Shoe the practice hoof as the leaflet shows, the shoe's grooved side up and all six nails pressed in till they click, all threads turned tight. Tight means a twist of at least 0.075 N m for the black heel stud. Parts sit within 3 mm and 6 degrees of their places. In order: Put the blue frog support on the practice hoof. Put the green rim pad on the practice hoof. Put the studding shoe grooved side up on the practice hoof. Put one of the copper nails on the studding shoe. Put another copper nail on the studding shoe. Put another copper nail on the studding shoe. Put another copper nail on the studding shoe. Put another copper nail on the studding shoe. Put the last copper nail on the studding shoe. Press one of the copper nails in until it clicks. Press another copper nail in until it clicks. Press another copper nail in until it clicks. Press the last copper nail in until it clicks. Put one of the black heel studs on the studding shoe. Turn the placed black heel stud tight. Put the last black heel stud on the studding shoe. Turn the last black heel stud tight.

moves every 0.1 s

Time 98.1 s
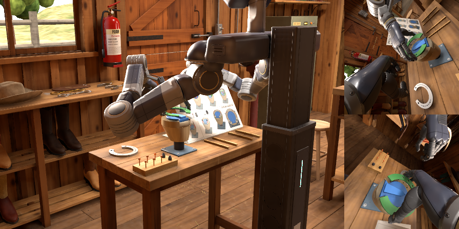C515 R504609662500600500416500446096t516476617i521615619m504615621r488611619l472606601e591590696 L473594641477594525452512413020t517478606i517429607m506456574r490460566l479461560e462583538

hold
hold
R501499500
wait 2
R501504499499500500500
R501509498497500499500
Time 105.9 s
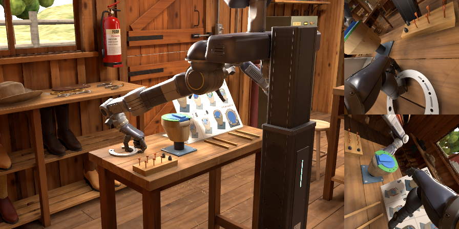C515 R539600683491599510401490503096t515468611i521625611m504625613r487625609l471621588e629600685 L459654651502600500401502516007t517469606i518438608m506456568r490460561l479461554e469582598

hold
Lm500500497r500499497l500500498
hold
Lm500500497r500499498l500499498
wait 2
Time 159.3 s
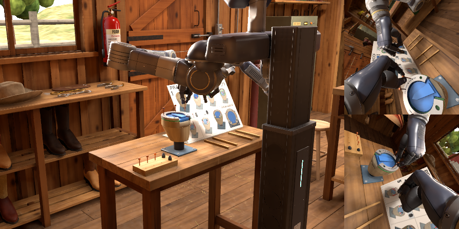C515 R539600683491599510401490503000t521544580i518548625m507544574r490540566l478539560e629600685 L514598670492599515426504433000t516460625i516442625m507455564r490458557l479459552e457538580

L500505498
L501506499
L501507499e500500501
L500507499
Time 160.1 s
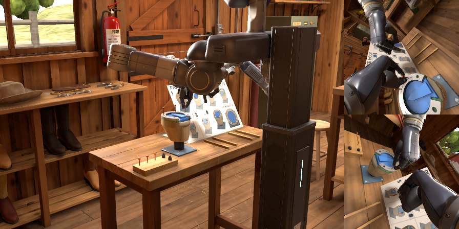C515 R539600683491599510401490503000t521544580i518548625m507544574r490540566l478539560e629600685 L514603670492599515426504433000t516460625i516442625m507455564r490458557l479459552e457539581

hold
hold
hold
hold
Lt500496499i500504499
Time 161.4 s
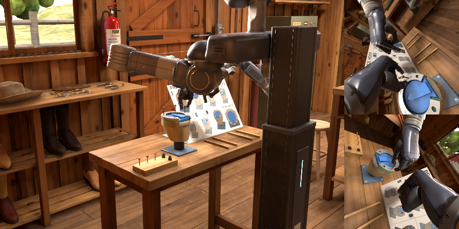C515 R539600683491599510401490503000t521544580i518548625m507544574r490540566l478539560e629600685 L514603670492599515426504433012t515472625i515434625m507456568r490458561l478459555e457539581

Lm500501505l500500502
Lr500500502l500500502
Lr500500502
L499494497m499500502
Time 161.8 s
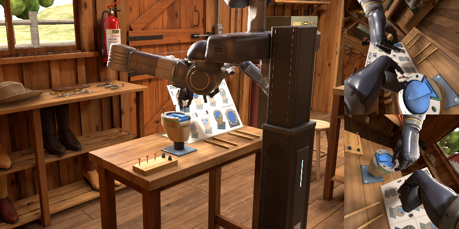C515 R539600683491599510401490503000t521544580i518548625m507544574r490540566l478539560e629600685 L514603669492599515426504433011t515472625i515435625m507457573r490458564l478460558e457539581

L497484493r500501501l500500501
L489482479r500501501
L478490460500500499500e490499454
L470496448r500501501l501501501e490504437
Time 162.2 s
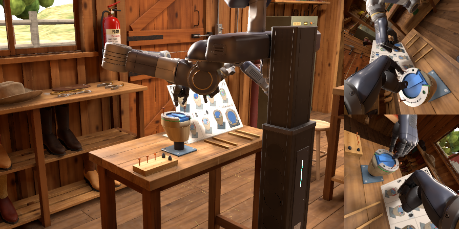C515 R539600683491599510401490503000t521544580i518548625m507544574r490540566l478539560e629600685 L507597657493599515426505433011t515472625i515435625m506457574r490459565l478460558e455538569

L468498443e495511432
L468499442e502515430
L467500442499500499500e510517429
L468505443e517521432
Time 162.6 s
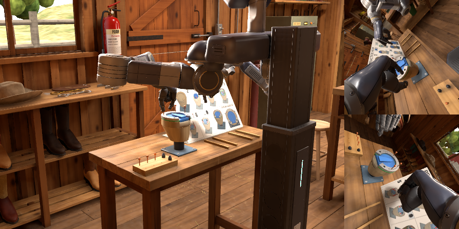C515 R539600682491599510401490503000t521544580i518548625m507544574r490540566l478539560e629600685 L493597632493599515426506432011t515472625i515435625m506457574r490460566l479461559e456543537

L469514445499500499500e523524437
Re499500501 L474530454e523528452
L482547468499500499500e518533469
L490557482e511533485
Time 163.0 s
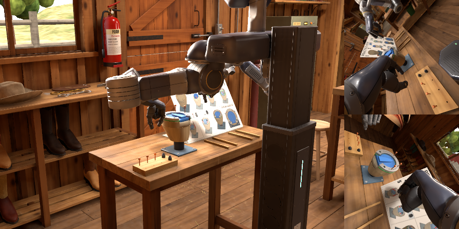C515 R539600682491599510401490503000t521544580i518548625m507544574r490540566l478539560e629600685 L483613614495599515427507432011t515472625i515435625m506457574r490460566l479461559e467556515

L497560493e504529499
L500553499500500500500e501525505
L501539500
L501527499
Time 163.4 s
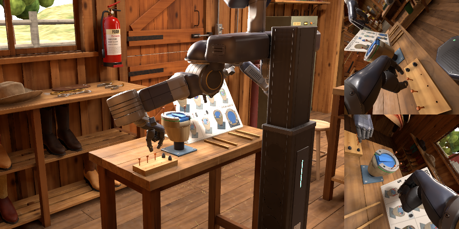C515 R539600683491599510401490503000t521544580i518548625m507544574r490540566l478539560e629600685 L483634613496599515427507433011t515472625i515435625m506457574r490460566l479461559e468568515

L501519499
L501512499
hold
hold
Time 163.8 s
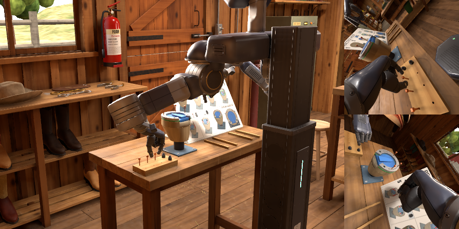C515 R539600682491599510401490503000t521544580i518548625m507544574r490540566l478539560e629600685 L483639613495599515427507432011t515472625i515435625m506457574r490460566l479461559e469572516

hold
hold
L501500499
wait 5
L501499500
hold
hold
Lt500494499i500504500
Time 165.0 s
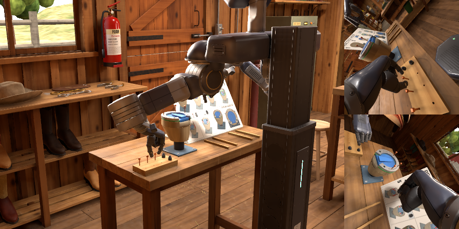C515 R539600682491599510401490503000t521544580i518548625m507544574r490540566l478539560e629600685 L483639613495599515427507432011t515472625i515435625m506457574r490460566l479461559e469572516

Lt500493499i500505500
Lt500494500i500505500
Lt500496500i501505500
Lt500497500i501505500
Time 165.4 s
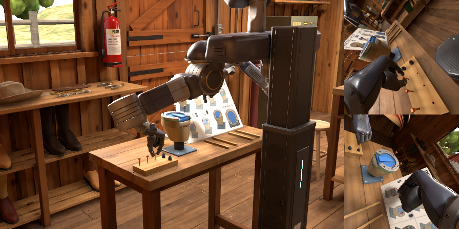C515 R539600682491599510401490503000t521544580i518548625m507544574r490540566l478539560e629600685 L483639613495599515427507432001t515465624i516441626m506457574r490460566l479461559e469572516

Lt500495500i501505500
Li500505500
Lt500499499i500502499
Lt501496498i501506498m500500498r500500499l500500499
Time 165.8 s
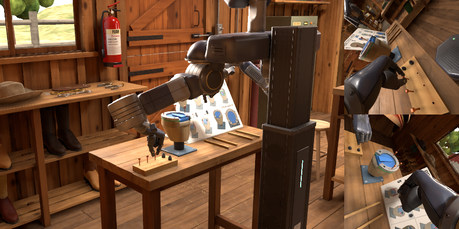C515 R539600682491599510401490503000t521544580i518548625m507544574r490540566l478539560e629600685 L483639613495599515427507432000t515464625i516444626m506457574r490460566l479461559e469572516

Lt501493497i501507497m501500497r500500497l500500497
hold
L501500500m500500497r500500497
Lm500500497r500500497l501499498
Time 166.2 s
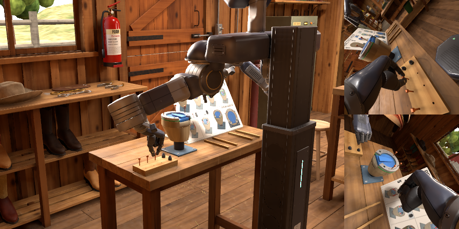C515 R539600682491599510401490503000t521544580i518548625m507544574r490540566l478539560e629600685 L483639613495599515427507432000t515463624i516445625m506457571r490460562l479460556e469572516

Lm500500497l501499498
Lm500500497r500500497l500499498
hold
Lm500500497r500499498l500500498
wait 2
Lm500499498r499499499l500499499
L500497500
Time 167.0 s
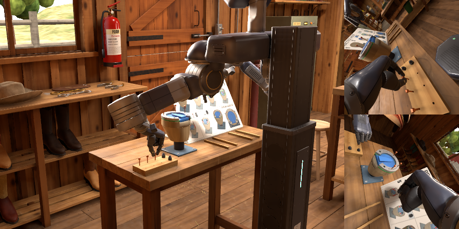C515 R539600682491599510401490503000t521544580i518548625m507544574r490540566l478539560e629600685 L483639613495599515427507432000t515463624i516445625m506456565r490459558l479459553e469572516

L500488499
L500477498e498486498
L497466491e502480491
L493458483e508476483
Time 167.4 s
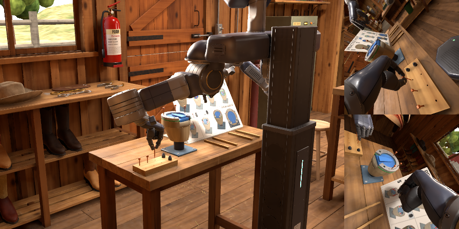C515 R539600683491599510401490503000t521544580i518548625m507544574r490540566l478539560e629600685 L482629612495599515427507432000t515463624i516445625m506455564r490458558l478458552e469566513

L490454475
L490453475
L498455497e500478497
L508460523e480477521
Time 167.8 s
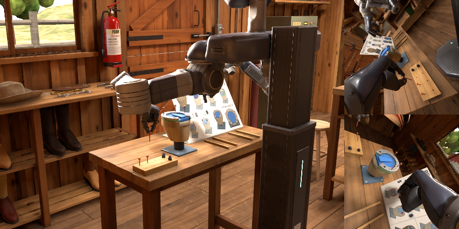C515 R539600682491599510401490503000t521544580i518548625m507544574r490540566l478539560e629600685 L479609605495599515427507432000t515463624i516445625m506455564r490458558l478458552e474556507

L515471543e470479538
L519482552e467483551
L522488555e470484557
L523490554e476483560
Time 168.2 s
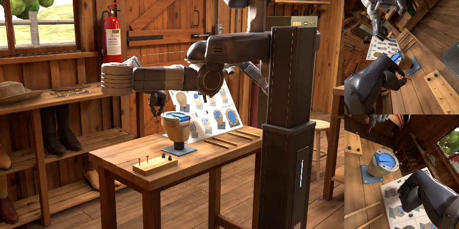C515 R539600683491599510401490503000t521544580i518548625m507544574r490540566l478539560e629600685 L486600626495599514427506432000t515463624i516445625m506455564r490458558l478458552e460547527

L523491554e482486563
L522491554e488489563
L521492551e494491559
L519493546e499492552
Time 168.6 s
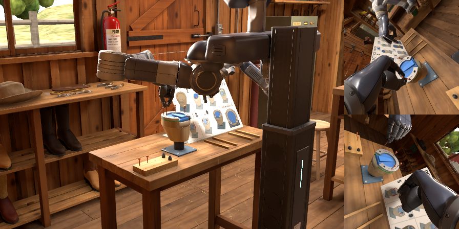C515 R539600683491599510401490503000t521544580i518548625m507544574r490540566l478539560e629600685 L495596651495599514427506432000t515463624i516445625m506455564r490458558l478458552e454542554

L513499532e501498537
L507505517501500500500e501503521
R500499498 L502504506
L500501500
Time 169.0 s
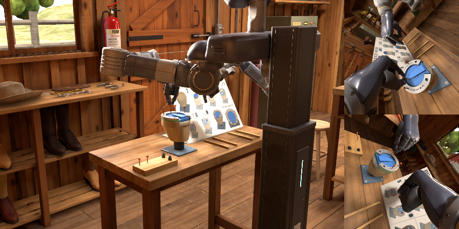C515 R539600683491599510401490503000t521544580i518548625m507544574r490540566l478539560e629600685 L498597661496599514427506432000t515463624i516445625m506455564r490458558l478458552e454541565

hold
hold
hold
hold
hold
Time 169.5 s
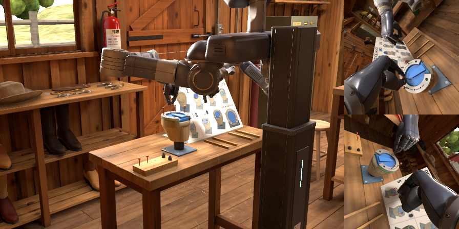C515 R539600683491599510401490503000t521544580i518548625m507544574r490540566l478539560e629600685 L498597661496599515427507432000t515463624i516445625m506455564r490458558l478458552e454541565

L496500497
L491500495
L489500493
L489500493
